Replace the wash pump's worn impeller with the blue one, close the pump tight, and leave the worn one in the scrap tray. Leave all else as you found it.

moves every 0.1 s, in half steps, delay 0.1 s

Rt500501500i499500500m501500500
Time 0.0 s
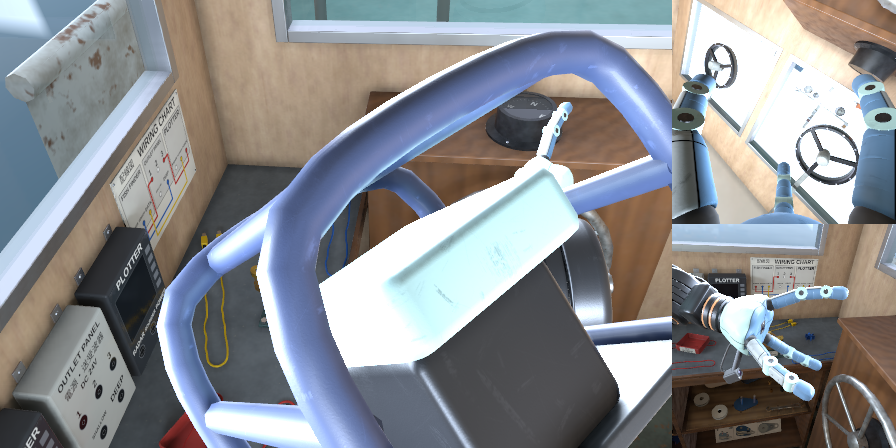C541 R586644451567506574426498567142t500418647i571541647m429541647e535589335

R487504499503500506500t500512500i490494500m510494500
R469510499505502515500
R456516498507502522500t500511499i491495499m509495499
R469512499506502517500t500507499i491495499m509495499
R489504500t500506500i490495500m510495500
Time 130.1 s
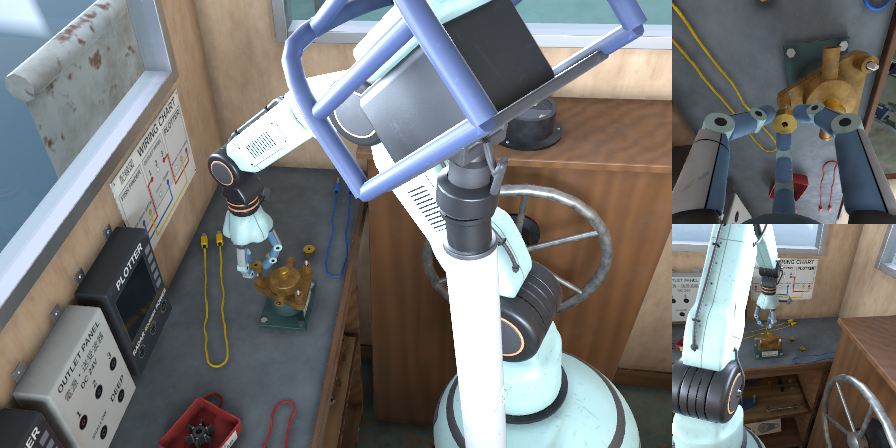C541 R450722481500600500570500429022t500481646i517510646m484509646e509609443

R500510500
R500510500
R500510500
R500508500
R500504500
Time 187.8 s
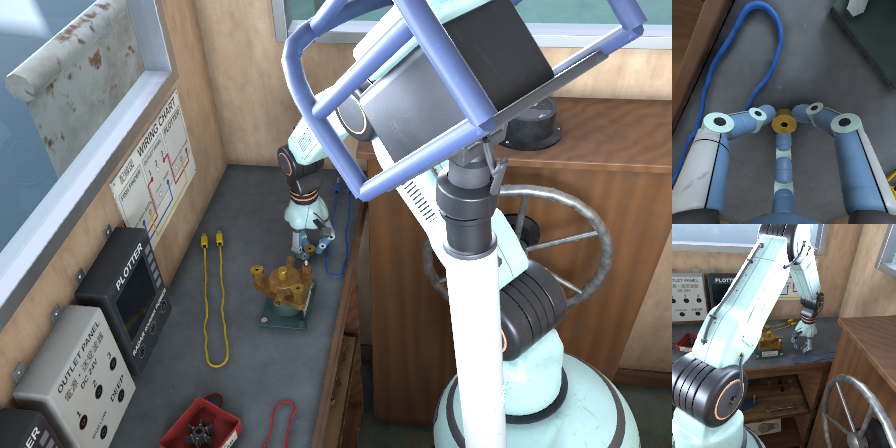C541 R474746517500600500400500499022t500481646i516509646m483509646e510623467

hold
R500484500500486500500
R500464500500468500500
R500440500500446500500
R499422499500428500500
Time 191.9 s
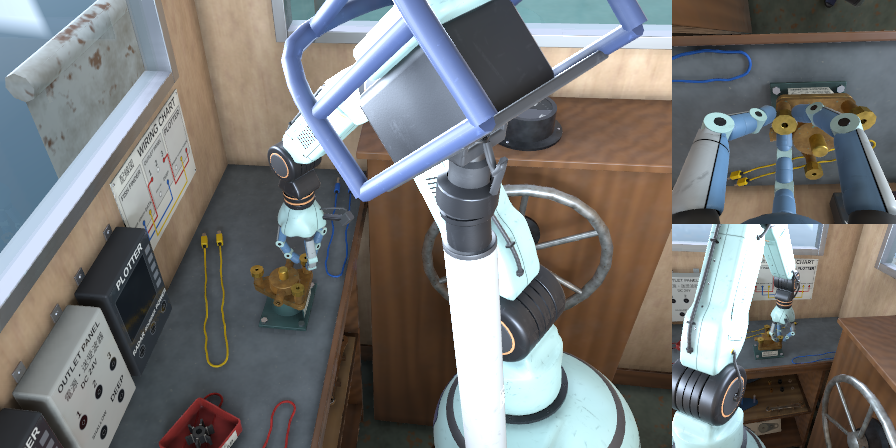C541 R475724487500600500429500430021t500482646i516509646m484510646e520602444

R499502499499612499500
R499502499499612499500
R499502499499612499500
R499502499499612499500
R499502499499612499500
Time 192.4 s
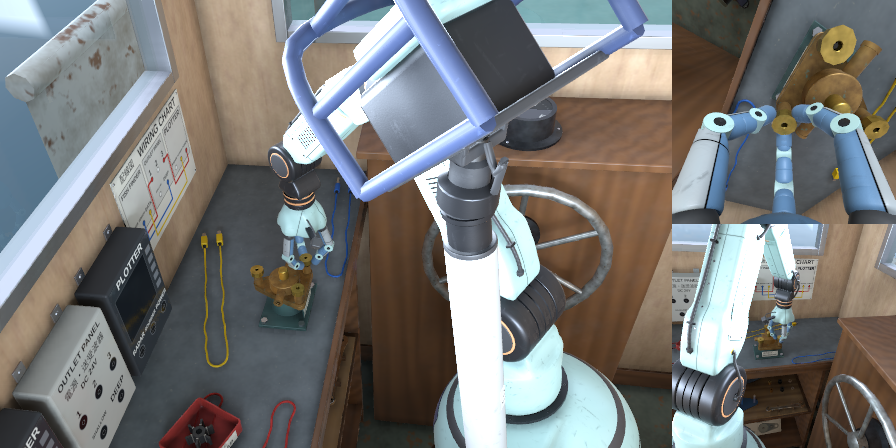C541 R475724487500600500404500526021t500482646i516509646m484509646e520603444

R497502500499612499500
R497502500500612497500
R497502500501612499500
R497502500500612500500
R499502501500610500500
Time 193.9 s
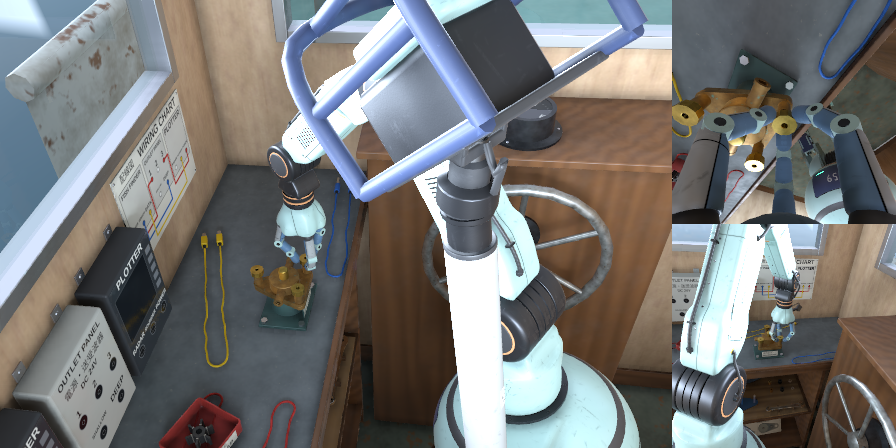C541 R474724487500600499597500475021t500482646i516509646m484509646e520603444

R500502500500522500500
R500502500500504500500
hold
hold
Rt500505498i493498497m509495495
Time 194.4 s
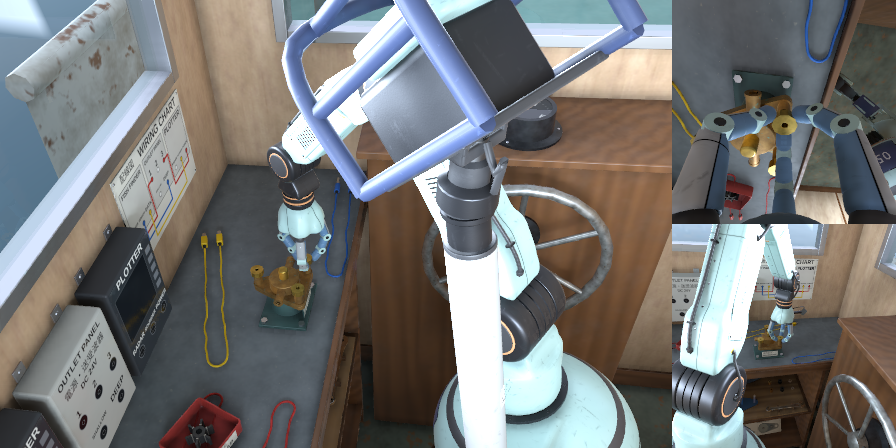C541 R474724487500600500585500448021t500482646i516509646m484509646e520603444

R500502500500490500500t500502499i497499499m503498498
R500502500500450500500t500499500i501501500m499501500
R500502500500410500500t500497500i503501500m497502500
R500502500499392501500t500495500i504502500m496503500
R501500501500388503500
R501498501501390501500t500498500i503502500
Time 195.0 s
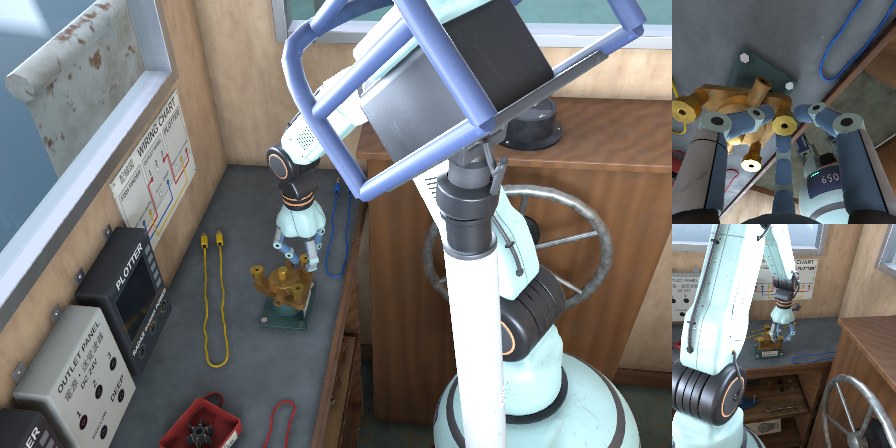C541 R474725487500600500600500500027t500479646i518511646m481511646e520603444

R500498500501388501500t500499500
R499500499500388500500t500499500i502501500
R500500500500390500500
R500500500499390501500t500499501
R500500500500388503500t500499501
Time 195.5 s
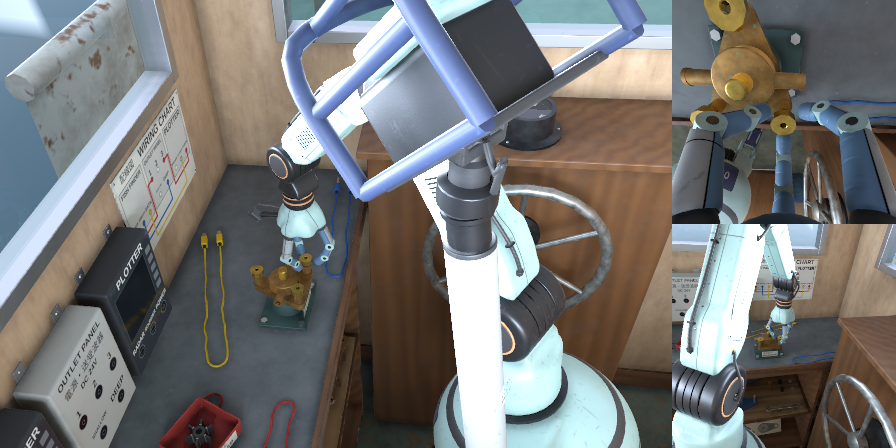C541 R474725487501600500550500586033t500476646i521513646m478512646e520603444

R500500500501388501500
R500500500500390500500
R500500500500392500500
R500500500499388501500
R500498500500388503500
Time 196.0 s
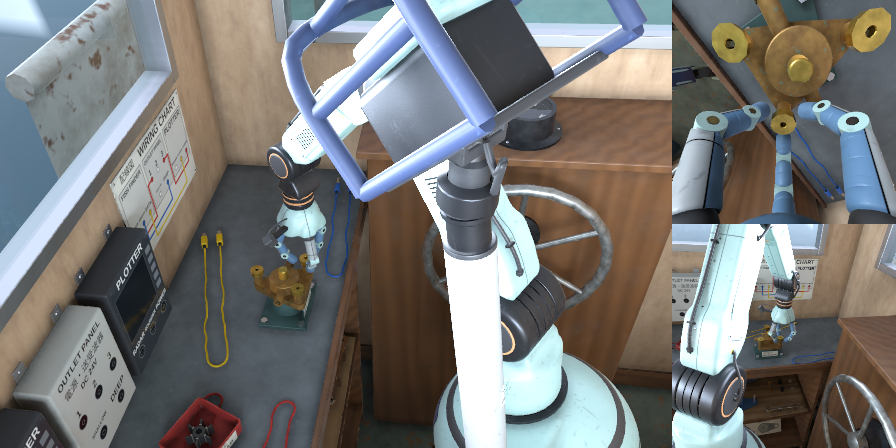C541 R474725487500600500452500587034t500475647i522513646m478512646e520603444

R500498500501388501500
R500500500501388501500
R500500500500390500500
R500500500500390500500
R500500500501388501500
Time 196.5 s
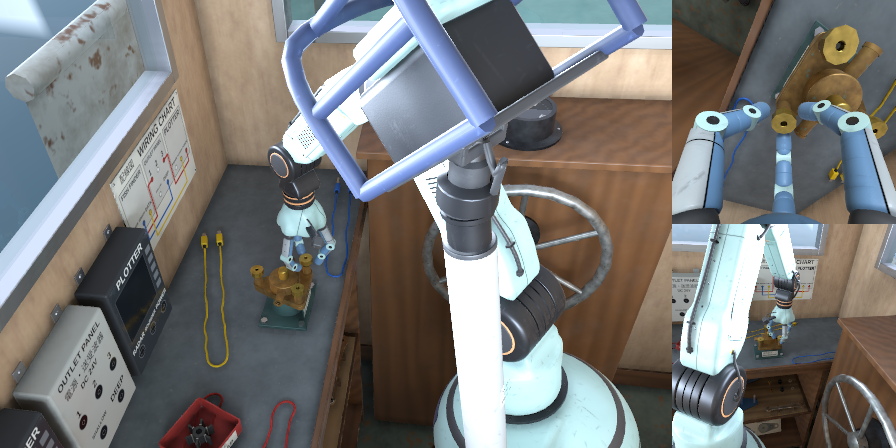C541 R475724487500600500400500503034t500475647i522513646m478512646e520603444

R500500500501390501500
R500500500500388500500
R500500500500390500500
R500500500501390501500t500501500i500499500
R500498500501388501500t500504498i495497498m504498498
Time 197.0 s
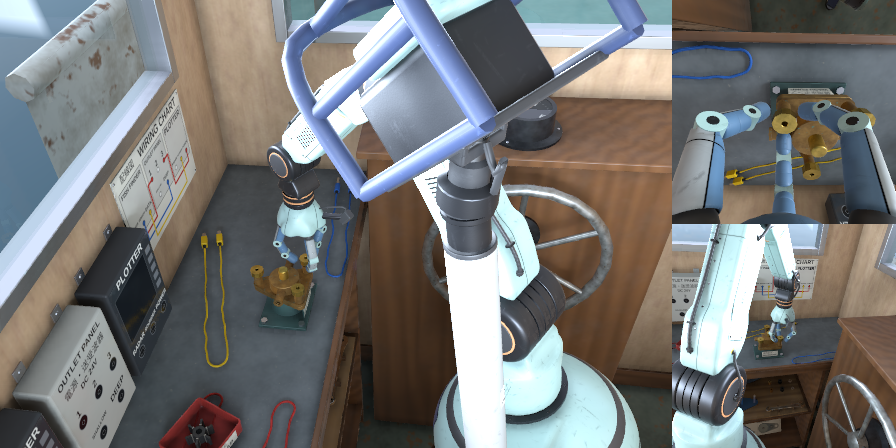C541 R474724487500600500448500415034t500475647i522513646m478512646e520603444

R501498499500390500500t500501500i500499500m500501500
R500500500500388500500t500503499i496498499m504498499
R500500500500396503500t500503501i498499501m501499501
R500500500500436503500m502499501
R500500500500478500500t500503501i497498501m502499501
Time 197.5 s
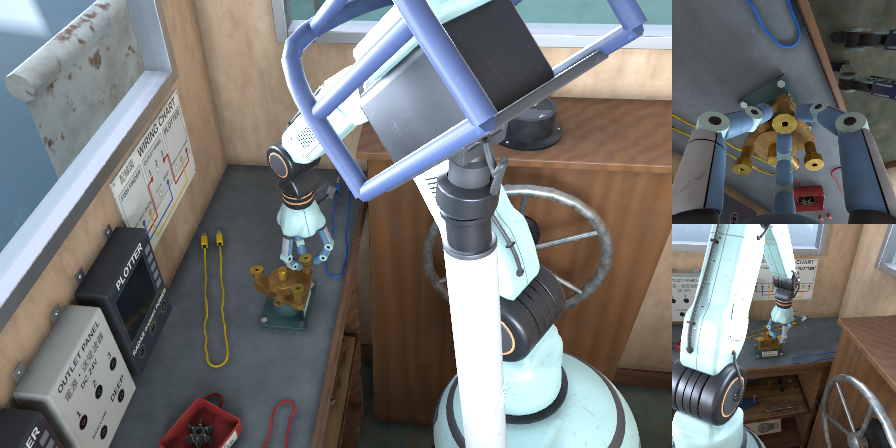C541 R474724487500600500545500411027t500478646i519511646m481511645e520603444

R500500500500498500500t500504500i496498500m503498500
R500500500500510500500m504498500
R500500500500548500500t500502499i497498498m502499499
R500500500499588499500t500505497i493496496m506496497
R500500500499608499500t500509496i488494494m510494495
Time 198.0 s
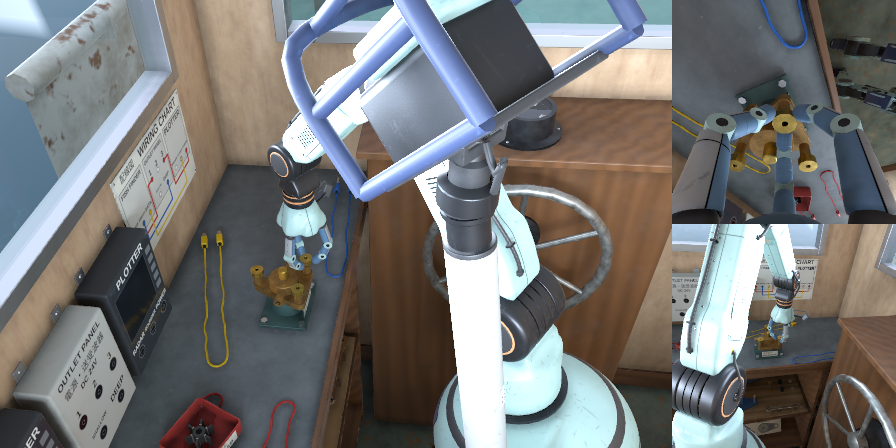C541 R474724487500600500540500408023t500481647i517509647m483510647e520602444

R500500500500610497500t500509496
R499500499500610497500m509494495
R499500499500610500500
R500500500500612500500
R500498500499610499500m508495496
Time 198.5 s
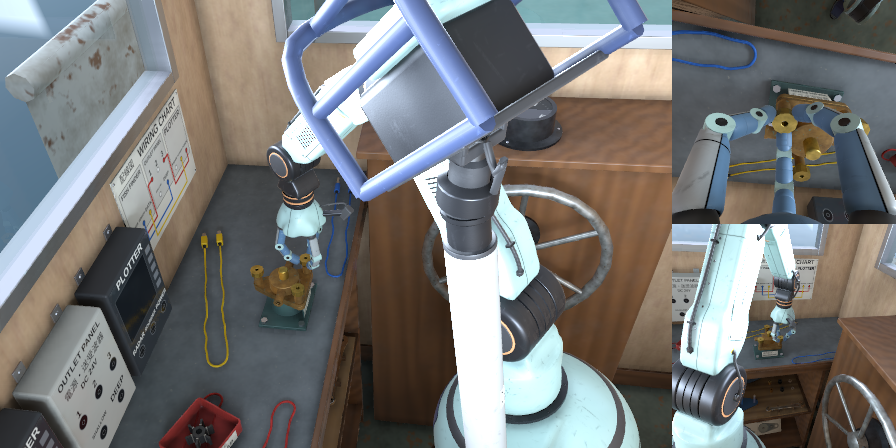C541 R474724487500600500443500418021t500482646i517509646m484509646e520603444

R499498499499612499500
R499500499500612500500
R499500499500610500500
R499498499499610499500
R500500500499612499500
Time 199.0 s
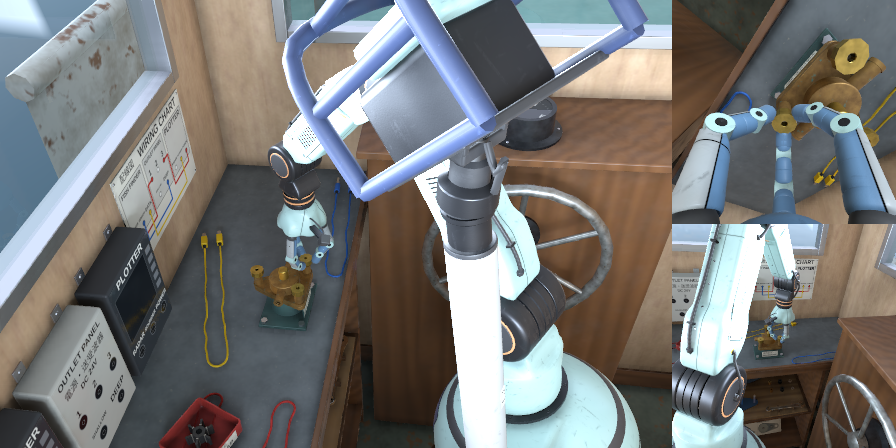C541 R475724487500600500400500507021t500482646i516509646m484509646e520603444

R499500501499612499500
R497498500500610500500
R499500501500612500500
R499500501499610499500
R499498501499610499500
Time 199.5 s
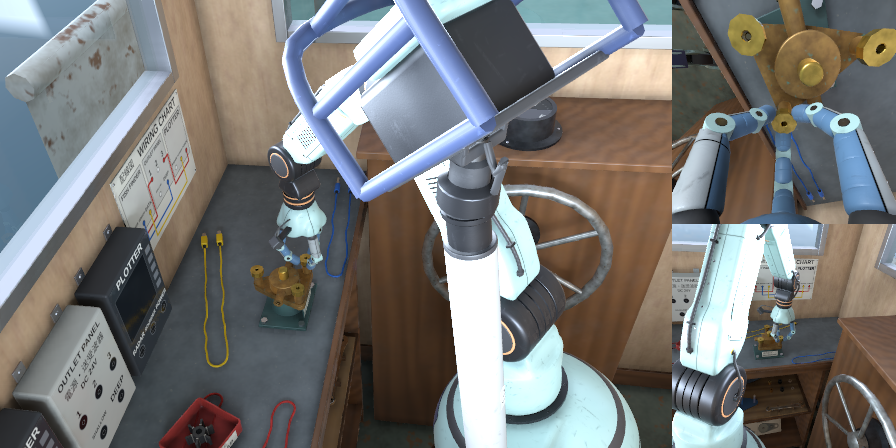C541 R475724487500600500456500590021t500482646i516509646m484509646e520603444

R499500501501610499500
R500500500501610499500
R500498500500612500500
R499500501499610499500
R499500501499610499500
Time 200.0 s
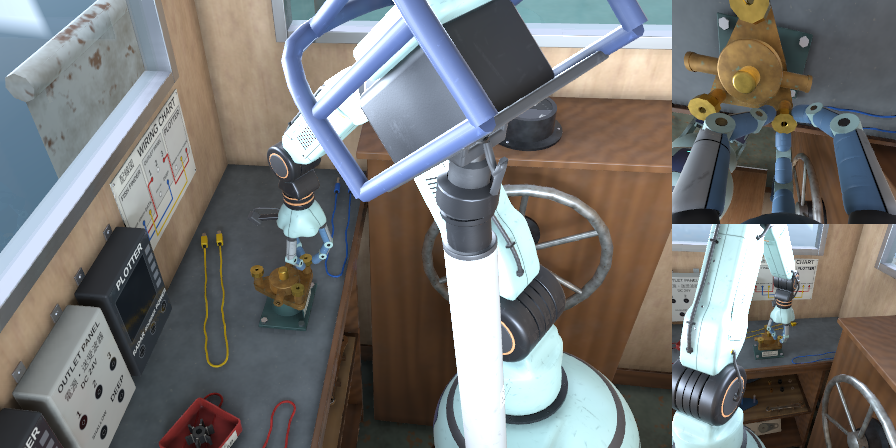C541 R475724487500600500555500583021t500482646i516509646m484509646e520603444

R500498500500610500500
R500500500501612499500
R500500500500612497500
R500498500499612499500
R500500500500604500500
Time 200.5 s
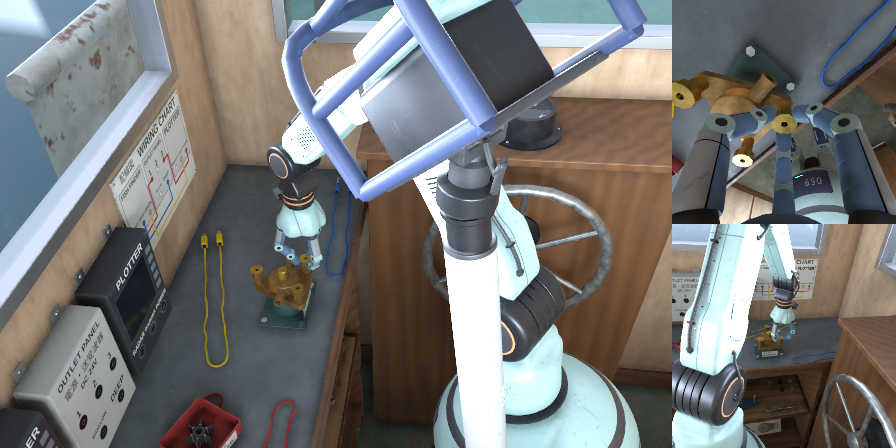C541 R474724487500600500600500496021t500482646i516509646m483509646e520603444

R500500500500564500500
hold
R500500500500504500500
hold
hold
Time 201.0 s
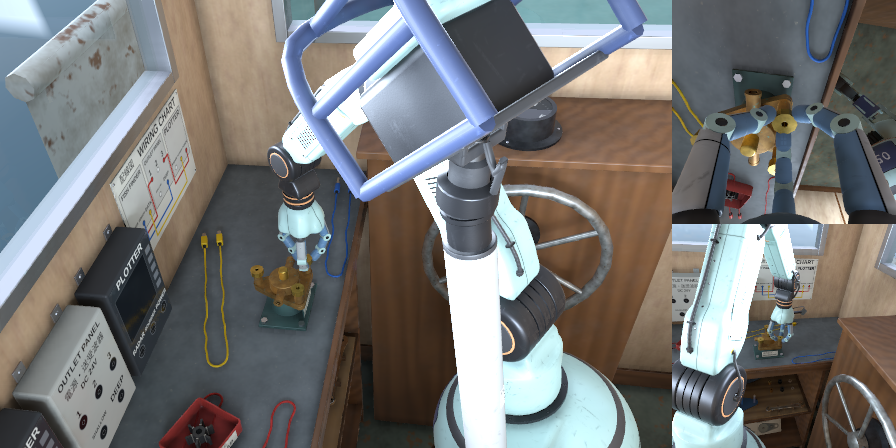C541 R474724487500600500585500448021t500482646i516509646m483509646e520603444

R500498500500498500500t500506497i492496496m507497497
R500498500500490500500t500502499i497498499m502499499
R500500500500452500500t500499500i501500500m499501500
R500500500500412500500t500497500i503501500m497502500
R500500500500394500500t500495500i505502500m496503500
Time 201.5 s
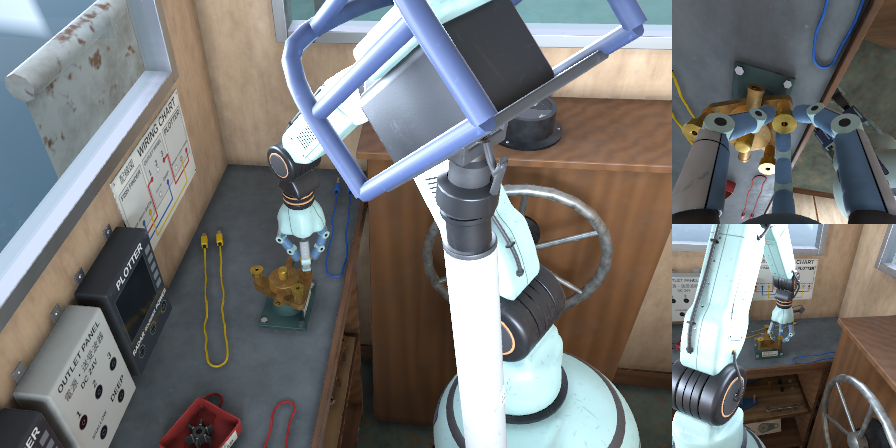C541 R474724487500600500595500470024t500481646i517510647m482509646e520603444

R500500500501388501500t500494500i505503500m496504500
R500500500500388503500i504502500m498502500
R500500500499390501500t500498500i502501500
R500500500500390500500
R500500500501388501500
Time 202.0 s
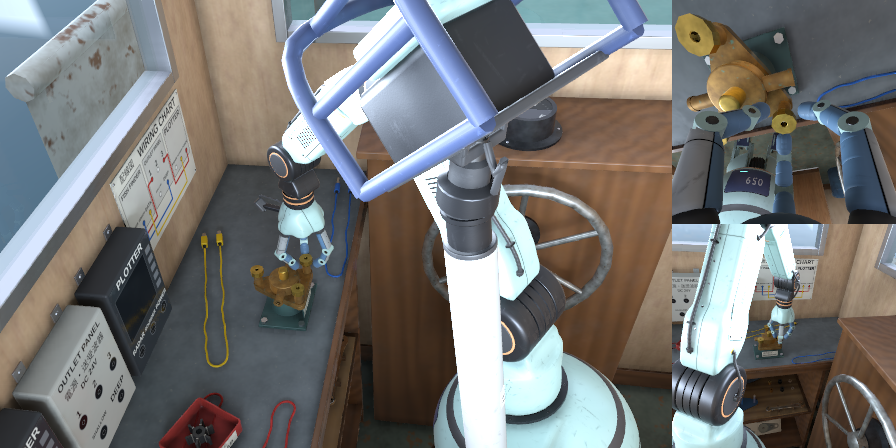C541 R474724487500600500574500567035t500475646i522513647m478513646e520603444

R500500500501390501500
R500500500501388501500
R500500500499388501500
R500500500499388501500
R500500500500390500500
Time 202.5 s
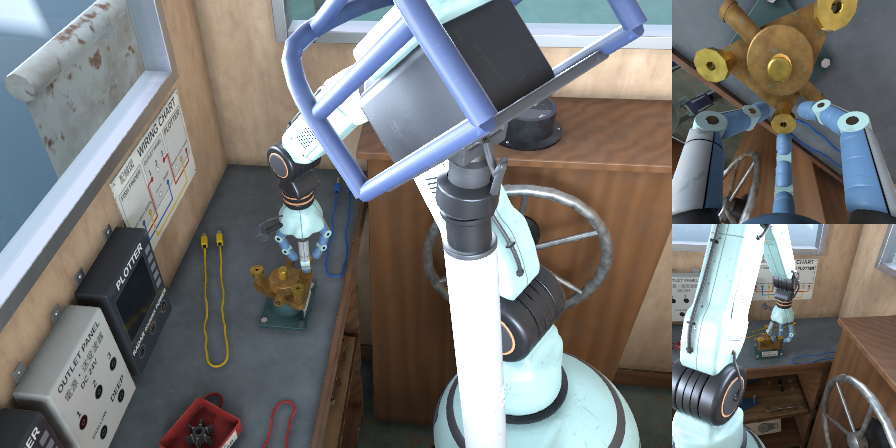C541 R474724487500600500480500598035t500475646i522513647m478513646e520603444

R500500500501390501500
R500500500501390501500
R500500500500390500500
R500500500500390500500
R500500500500388500500
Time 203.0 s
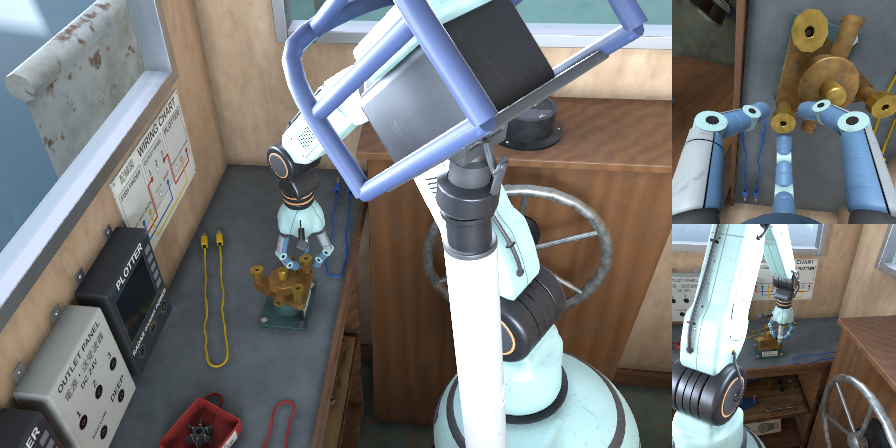C541 R474724487500600500405500532034t500475646i522513646m478513646e520603444

R500500500501390501500
R500500500500390503500
R500500500500390500500
R500500500500390500500
R500500500501390501500
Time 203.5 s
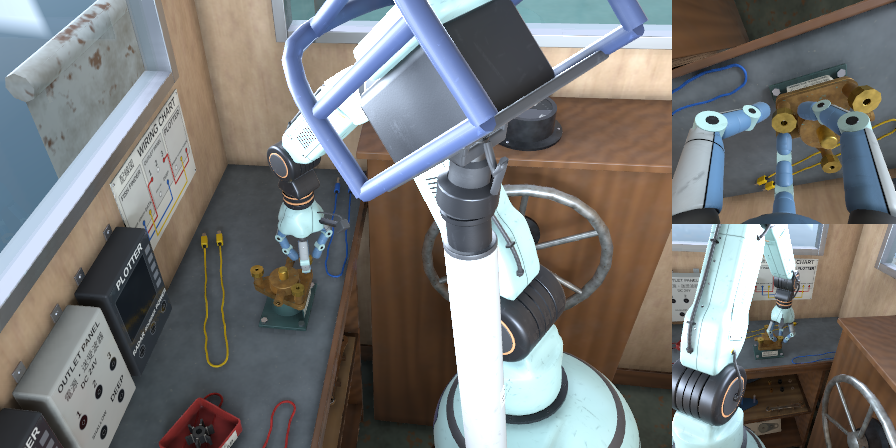C541 R474724487500600500424500434035t500475646i522512646m478513646e520603444

R500500500501390501500i499500500
R500500500501388501500t500504499i495497499m504497499
R500500500500388500500t500500501i499500500m499500500
R500500500500388500500t500503499i496498499m504498499
R500500500499398501500t500503501i497498501m503499501
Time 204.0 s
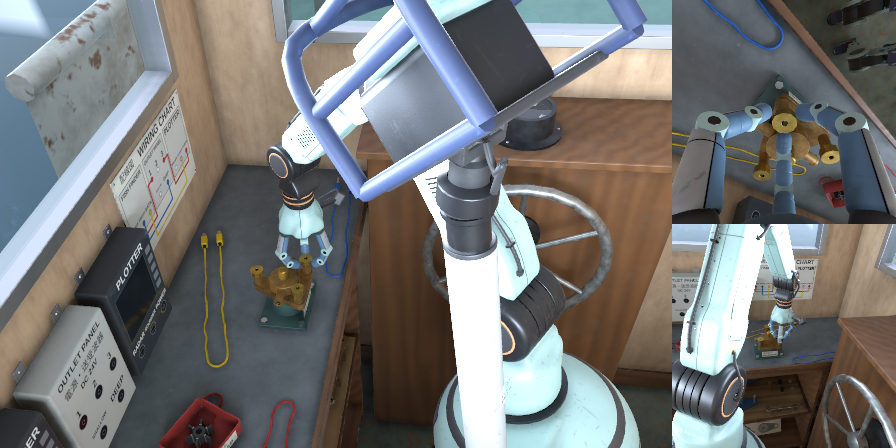C541 R474724487500600500518500402031t500476647i520511646m479512646e520603444

R500500500499436501500t500505500
Ri497498501m503498501
R500500500t500504500i500500499m504498500
R500500500501510501500t500503499i495497498m504498498
R500500500500548500500t500506497i491495495m507496496
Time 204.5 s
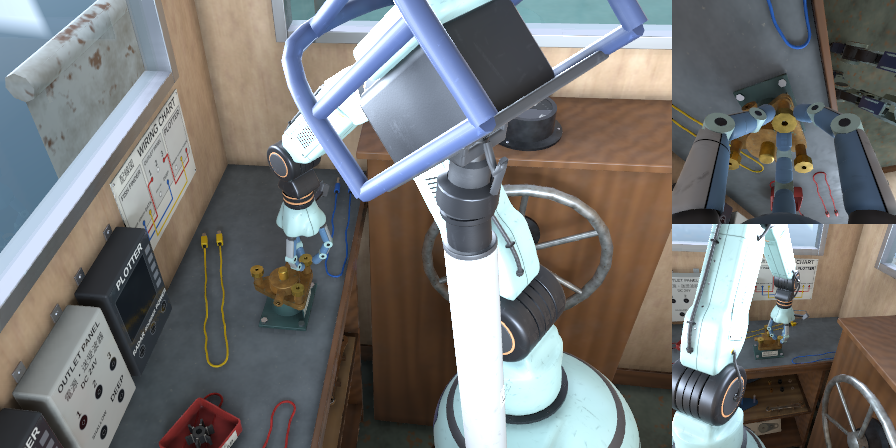C541 R474724487500600499553499415024t500481647i518510647m483510647e520603444

R500500500500588497500t500505497
R500500500500608497500
R500500500500610500500t500506497i491496496m507495496
R500498500500610500500i490495496m507494496
R500498500499612499500t500508497i489495495m508494496
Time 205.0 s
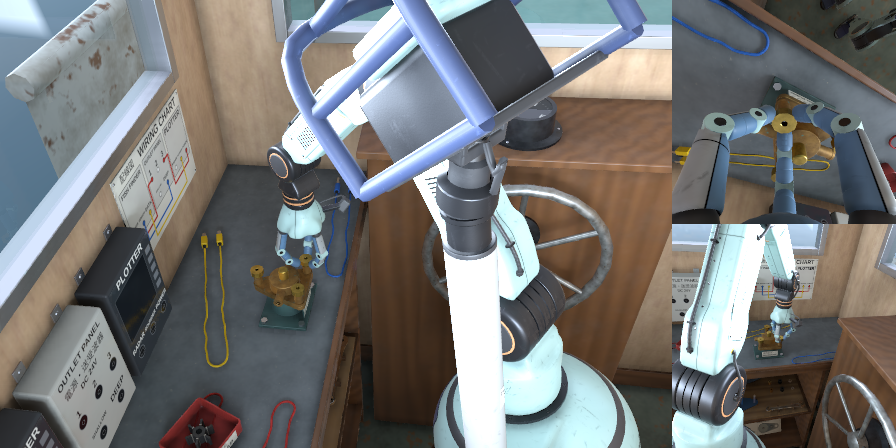C541 R474724487500600500471500404022t500481646i517509646m484510646e520603444

R500500500499610499500
R500500500500612497500
R500498500500612497500
R500498500500612500500
R500500500500612500500
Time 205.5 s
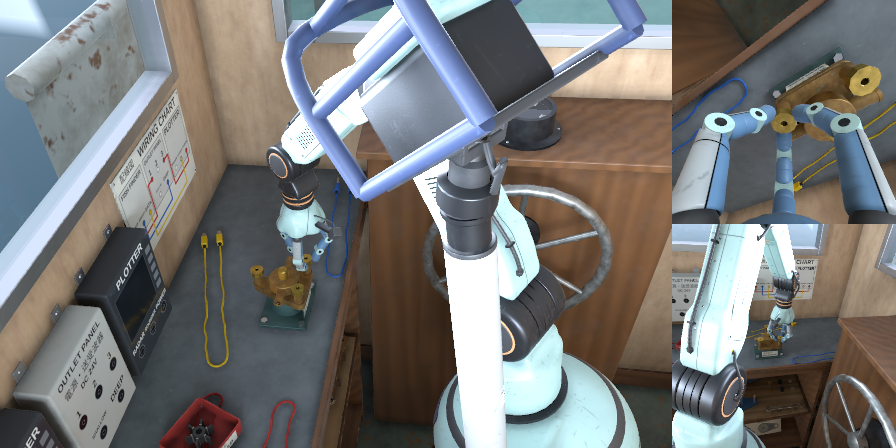C541 R474724487500600500403500477021t500481646i516509646m484509646e520603444

R500500500500610500500
R500498500499612499500
R500498500499612499500
R499500499499612499500
R499500499500610500500
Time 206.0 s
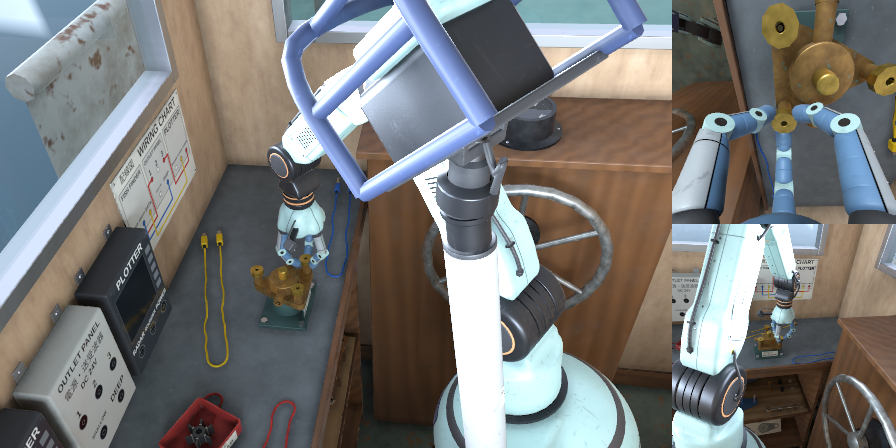C541 R475724487500600500431500572021t500481646i516509646m484509646e520603444

R500498500500610500500
R500498500499610499500
R500500500499610499500
R499500499501612499500
R499498499501612499500
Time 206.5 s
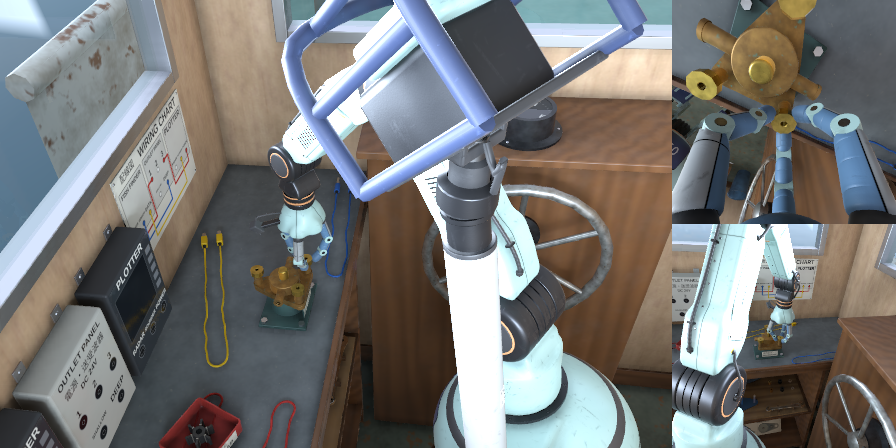C541 R475725487500600500527500596021t500481646i516509646m484509646e520603444

R500498500499610499500
R499500501499612499500
R500500500500610500500
R500498500500610500500
R500498500499610499500
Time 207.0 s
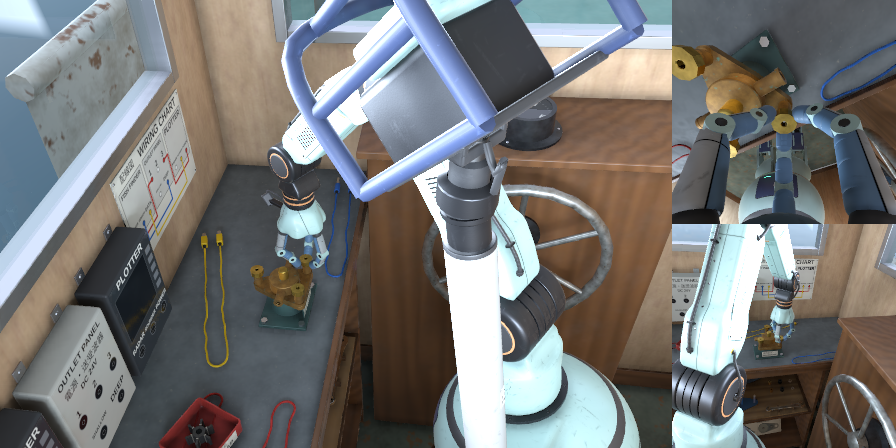C541 R475725487500600500596500526021t500482646i516509646m483509646e520603444

R500500500500612497500
R500500500501604499500
R500498500500566500500
hold
R500500500500504500500t500506497i492495497m508495496
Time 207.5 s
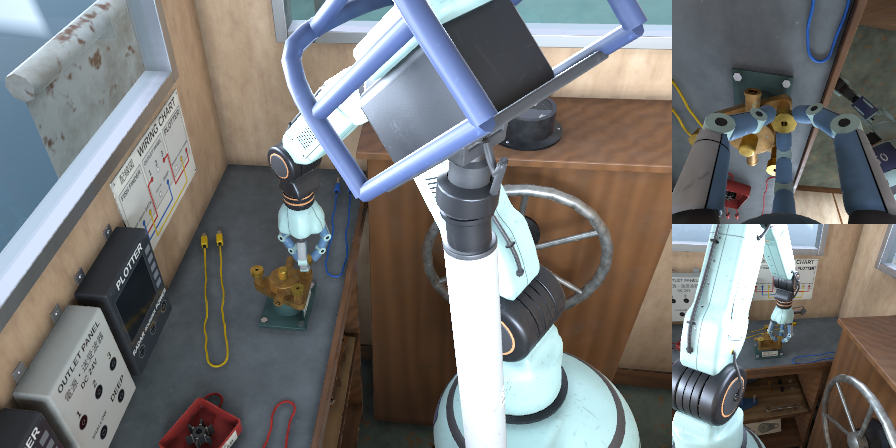C541 R475725487500600500586500448021t500482646i516509646m483510646e520603444

Rt500505497i494496497m506496497
hold
Rt500504498i495497498m505497498
R499498501500498500500t500502499i498499499m502499499
R499498501500490500500t500499500i501501500m499501500
R500500500500456500500t500497500i503501500m497501500
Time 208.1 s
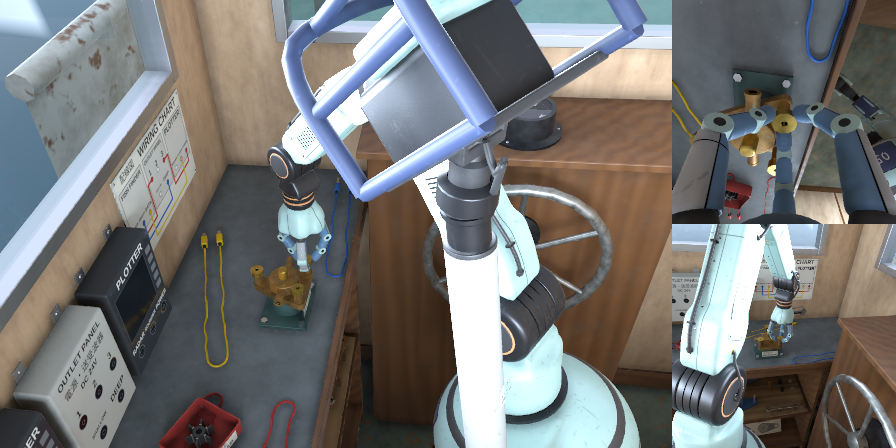C541 R474724487500600500586500449023t500481646i517510647m483510646e520603444

R500500500500418500500t500495501i504502500m496502500
R500500500501400501500t500496500
R500500500501398501500t500497500i503502500
R500500500500396500500t500498500i502501500
R500500500499396501500
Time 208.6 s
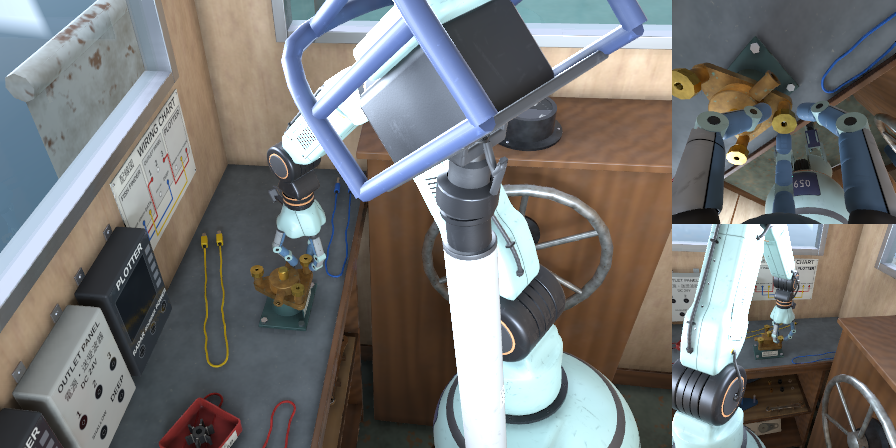C541 R474724487500600500597500526033t500476646i521512647m479512646e520603444

R500500500499396501500
R500500500501396501500
R500500500501396501500
R500500500500398500500
R500500500500396500500t500499500
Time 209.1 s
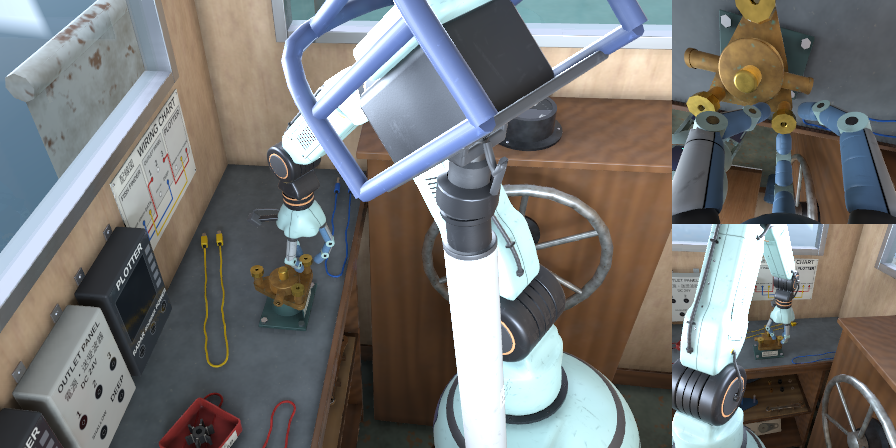C541 R474724487500600500533500594034t500475646i522513647m479512647e520603444

R500502500499396501500
R500500500499398501500
R500500500501396501500
R500500500501396501500
R500500500500396500500
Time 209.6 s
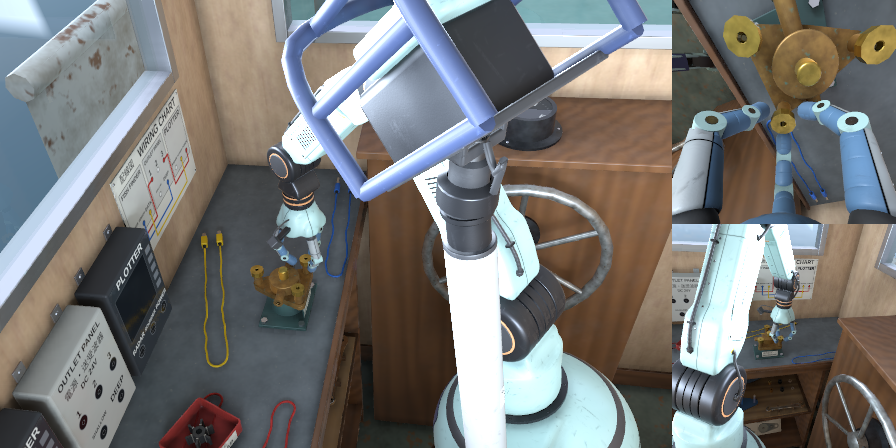C541 R474725487500600500441500580034t500474646i522513647m479512647e520603444

R500500500500398500500
R500500500501398501500
R501500499500396503500
R500500500500396500500
R500500500500396500500
